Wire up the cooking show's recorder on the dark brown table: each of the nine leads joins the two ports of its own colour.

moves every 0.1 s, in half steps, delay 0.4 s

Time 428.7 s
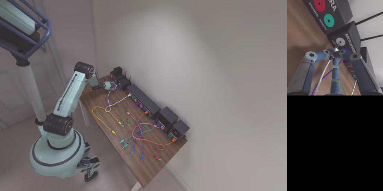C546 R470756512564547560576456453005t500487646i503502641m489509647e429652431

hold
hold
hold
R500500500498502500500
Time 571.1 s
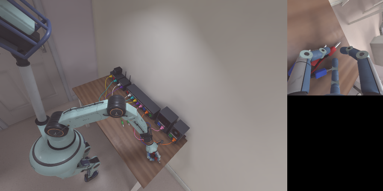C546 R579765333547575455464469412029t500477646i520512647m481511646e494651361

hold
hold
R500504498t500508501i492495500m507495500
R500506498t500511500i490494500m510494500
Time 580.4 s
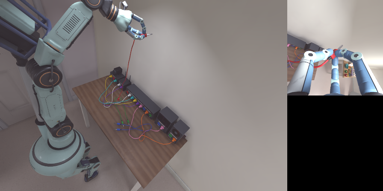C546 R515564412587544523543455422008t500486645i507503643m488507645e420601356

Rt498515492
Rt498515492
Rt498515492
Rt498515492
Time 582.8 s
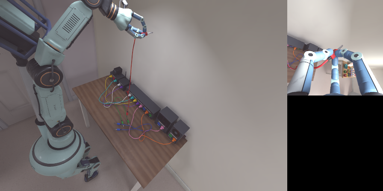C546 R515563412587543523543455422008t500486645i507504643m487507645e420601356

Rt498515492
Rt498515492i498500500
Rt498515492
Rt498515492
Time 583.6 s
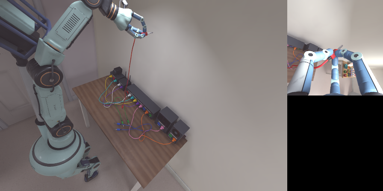C546 R515563412587543523543455422008t500486645i507504643m487507645e420601356

Rt498515492
Rt498515492
Rt498515492
Rt498515492
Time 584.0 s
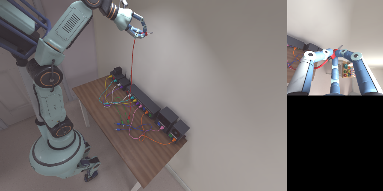C546 R515563412587543523543455422008t500486645i507504644m487507645e420601356

Rt498515492
Rt498515492
Rt498515492i498499499
Rt498515492
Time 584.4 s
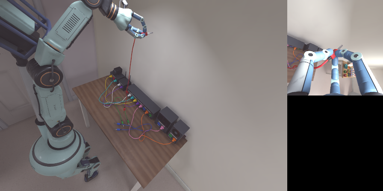C546 R515563412587543523543455422008t500486645i507504644m487507645e420601356

Rt498515492
Rt498515492
Rt498515492
Rt498515492
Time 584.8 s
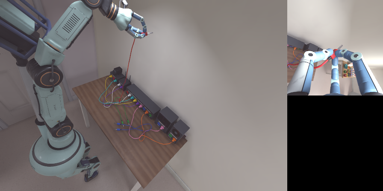C546 R515563412587543523543455422008t500486645i507504644m487507645e420601356

Rt498515492
Rt498515492
Rt498515492
Rt498515492
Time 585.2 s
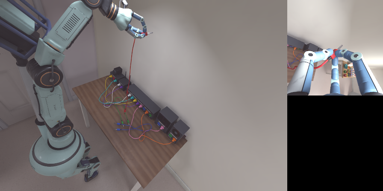C546 R515563412587543523543455422008t500486645i507504643m487507645e420601356

Rt498515492
Rt498515492
Rt498515492
Rt498515492
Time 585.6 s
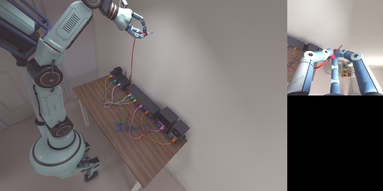C546 R515563412587543523543455422008t500486645i507504643m487507645e420601356

Rt498515492i498498498
Rt498515492
Rt498515492
Rt498514492i499499499
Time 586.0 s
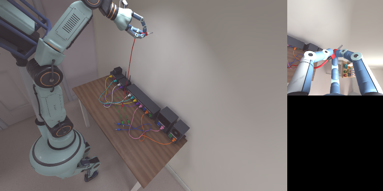C546 R515563412587543523543455422008t500486645i507504643m487507645e420601356

Rt498514493
Rt498515493
Rt498515493m516482487
Rt498515492m516482486
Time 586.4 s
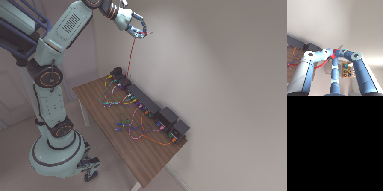C546 R515563412587543523543455422008t500486645i506504643m487507645e420601356

Rt498515492
Rt498515492m515483487
Rt498514492i499499500
Rt498514492
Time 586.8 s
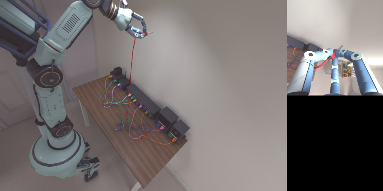C546 R515563412587543523543455422008t500486646i507504643m487507645e420601356

Rt498515492m516482487
Rt498515492
Rt498514493
Rt498514493
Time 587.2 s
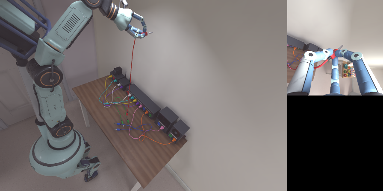C546 R515563412587543523543455422008t500486646i507504643m487507645e420601356

Rt498514493
Rt498515492
Rt498515492
Rt498515492
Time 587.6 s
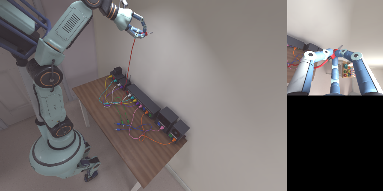C546 R515563412587543523543455422008t500486645i507504643m487507645e420601356

Rt498515492
Rt498515492
Rt498515492
Rt498515492
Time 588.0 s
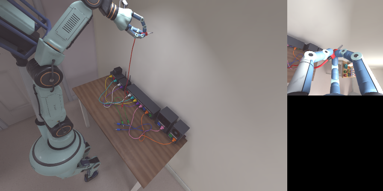C546 R515563412587543523543455422008t500485646i507503643m488507645e420601356

Rt498515492
Rt498515492
Rt498515492
Rt498515492
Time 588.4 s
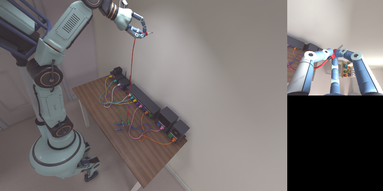C546 R515563412587543523543455422008t500485646i507503643m488507645e420601356

Rt498515492
Rt498515492
Rt498515492
Rt498515492
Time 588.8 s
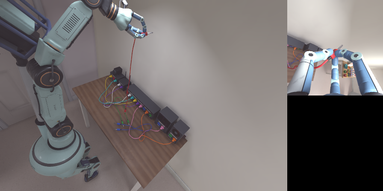C546 R515563412587543523543455422008t500485646i507503643m488507645e420601356

R498500500t498515492i500499500
R485500507500498500500t498515492
R469500515500494500500t498515492
R457500518500492500500t498515492
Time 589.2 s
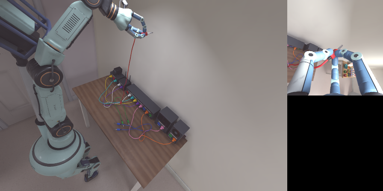C546 R515563412587543523543455422008t500485646i507503643m488507645e420601356

R455504518500490500500t498515492
R457506518500486500500t499511494i503501501m512486490
R457508518500484502500t499510495i504502502m511487492
R457508518500484502500t499512494i503502502m512487491
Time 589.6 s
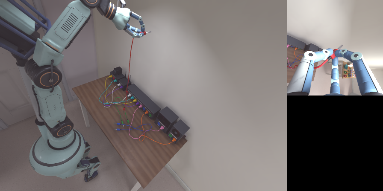C546 R513563413587543524544455422008t500485646i507503643m488507645e419600354

R457512518500482500500t499512494i501501501
R457518518500482500500t499510495i493497495m511489492
R456520516500482502500t499507497i498499498m506491495
R457524518500482502500t499508496i496498497m508490494
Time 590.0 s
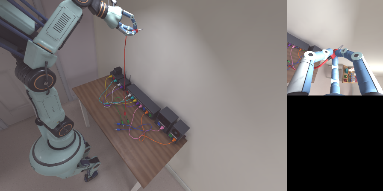C546 R502564417584543533551455427010t500485646i509504644m488507645e415600348

R459530517498482502500t499510495i497498499m510488493
R457536518498482502500t499511494i497498498m511487491
R457540518500482502500t499513493i495497497m513486490
R457548518500482500500t499511494i498499499m512487491
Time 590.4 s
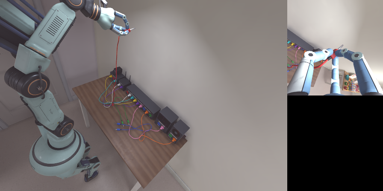C546 R493568421579543543560455434009t500485646i507504642m488507646e413600339

R458552515500482500500t499513494i497498499m513486490
R472538510500488502500t499514493i496497498m515484488
Rt499515492i495496497m516484487
R498502502t499514492i497498498m515484488
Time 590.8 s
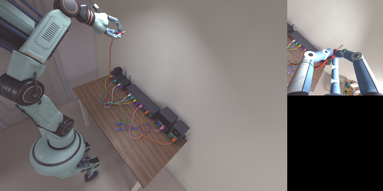C546 R483575426573543553569455443008t500486645i506503642m487507646e411602330

Rt499511494i503501501m511487491
Rt499511494i503501502m511486491
Rt499511494i503501502
R500512500500498500500t499511494
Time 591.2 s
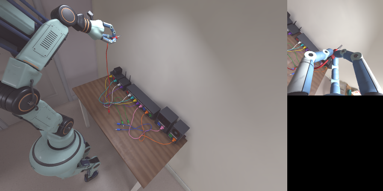C546 R477583428568543559573455449007t500486645i505503642m487507646e411603323

R500544500498494500500
R493572497500490500500
R478588495500490500500t499512494i498499499m512486490
R461594492502490500500t499513493i496498497m514485489
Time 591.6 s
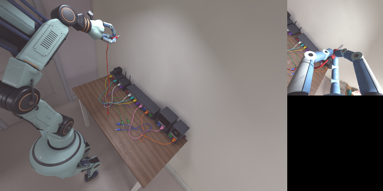C546 R477583428568543559573455449009t500486645i507503643m487507646e411603323

R449596493503486497500t499512494i498499499m512486490
R442592497505482495500t499513493i497498498m514485489
R442592507507478494500t499515493i496497498m516483488
R447592520509478494500t499515492i495497497m516483487
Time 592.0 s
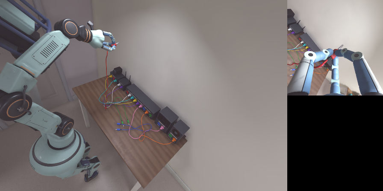C546 R475597428565543563576455453009t500486645i508504643m487507645e406606316

R454590531509480494500t499515492
R458592542505482497500t499513493i499499500m514484488
R462592550500486500500t499515492i498499499m516482487
R465590555497490503500t499514492i499500500m515483487
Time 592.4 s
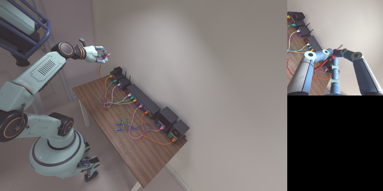C546 R464617428558538573580454461008t500486645i507503642m488507645e408613301

R468588560493494506500t499510495i504502502m512486491
R475584561491500506500t499510495m511487491
R478586566489506507500t499511494m512486491
R480582568491510506500t499511494i501500501
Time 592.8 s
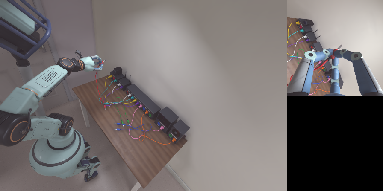C546 R454637436549533581582452469007t500486645i506502642m488507645e413613300

R483580571493514506500t499507497i497499498m508492495
R486580573495518503500t500506497m507492495
R488578572497520503500
R490580576498522502500t499508496i500501500m507489494
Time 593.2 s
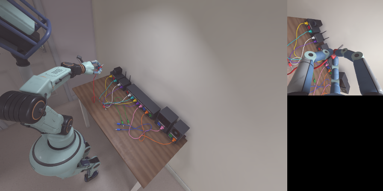C546 R448656450547540579584454473010t500486645i509504643m488507645e421605318

R494576575500520500500t499510496i498499500m509488493
R497576577500516500500t499511494i496498498m511487491
R497574577500512500500t499513494i494496497m513486490
R499576578500508500500t499514492i493495495m515484488
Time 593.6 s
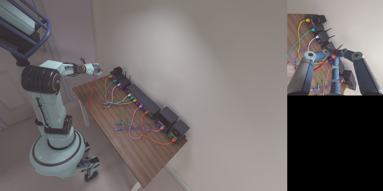C546 R445671464554545571582455465009t500485645i507503642m488508646e422601349

R501576578500504500500t499514492i493495495
R501574576t499514492i494496496
R500574574t499514492i496497497m516484487
R502578573
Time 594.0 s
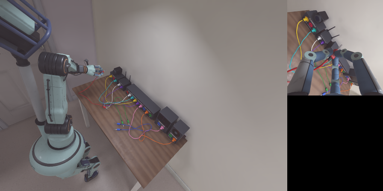C546 R444688480563546562577456454008t500486645i506503642m488508645e418606380

R502578571t499515492i497498498m516483487
R502582571
R503582567
R502584565500500502500
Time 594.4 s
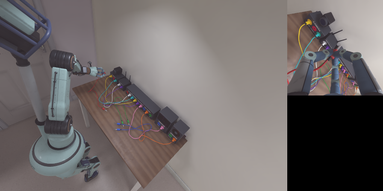C546 R444707499566546560575455452006t500486645i504502641m488507645e416617402

R504584563t499515492i498498499
R507586558
R510590555t499515492m516482486
R513584550t499514492i499498499
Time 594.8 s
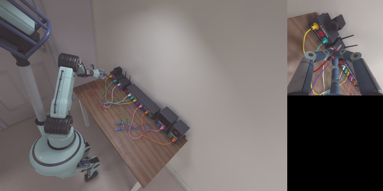C546 R444725515566546560575455452006t500486645i504502641m488507645e414633420

R519566537t499514492i499499500
R520548524t499514492
R516530515t499514492
R510518508t499511495i504501502m513486490
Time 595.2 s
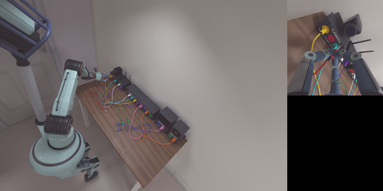C546 R445744528566546559575456451006t500486645i504502641m488507645e414652433

R505506503498500500500t499510495m511487491
Rt499511494i504501502
Rt499511494
Rt499507497i498501499m508492495
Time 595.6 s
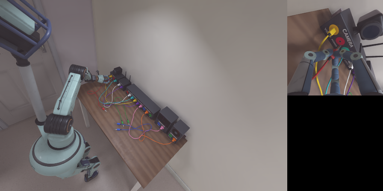C546 R448756534566546560575456452006t500486645i505502641m488507645e415665438

R500500500498498502500t500506497m507492495
R500498502494496508500
R503496503489496513500t499507497i501501501m506490495
R505496505487496513500t499508496i499500500m508488494
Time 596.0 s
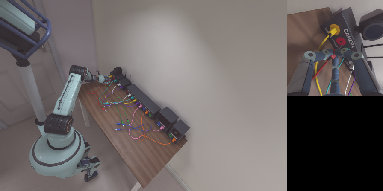C546 R449757535565547559576455452009t500486645i508503643m488508645e415666438

R506496507487494515500i497499499m509489494
R508498506487494515500t500507497i499500499m507491495
R508498506490496512500t499507497i501501500m506490495
R508498508495498507500t499508497i499500500m508489494
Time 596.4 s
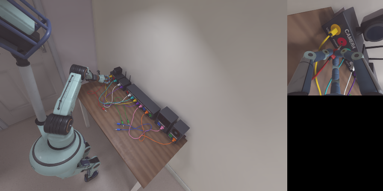C546 R449757535563551559578457455009t500485645i507504642m488508645e417663437

R508498508t500509496i497498499
R508500508t500507497i499499500m506491495
R510500506i501501501m506490495
R510500506t499509496i500500499m508489494
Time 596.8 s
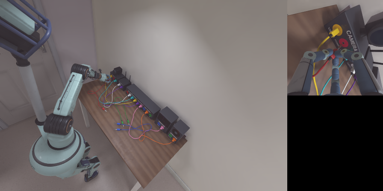C546 R451757536554563555584462462009t500485645i506504642m488508645e420661436

Rt499510495i497498498m510488492
Rt500508496i498498498m508490494
Rt499507497i502501501m506490495
Rt499508496i499500500m508489494
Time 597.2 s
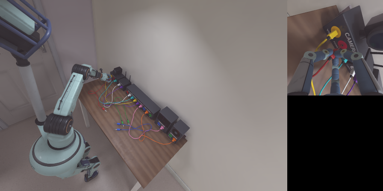C546 R452756538553564555585462463008t500485646i506503642m488508646e421662436

R500500502t499510495i497499499m510488493
R508500506t500508496i498499499m508490494
R513500511t499507497i502500501m506490495
R516502515t499508496i500499500m508489494
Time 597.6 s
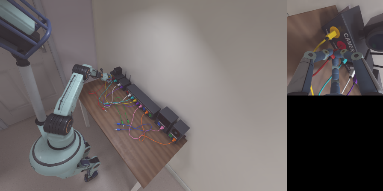C546 R453756539553564555585462462008t500485646i506503642m488508645e421662436

R518500516t499510495i498498498m510488492
R523500519t499512494i493496496m513488491
R523502519i493496495m514487490
R520502518t500514493i491495495m519491489
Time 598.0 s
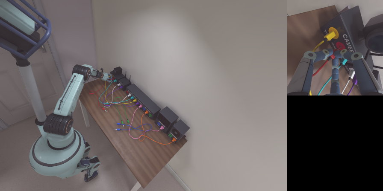C546 R454756539553564555585462463008t500486646i505503642m488508646e422664437

R518504516
R513504513i493496495
hold
hold
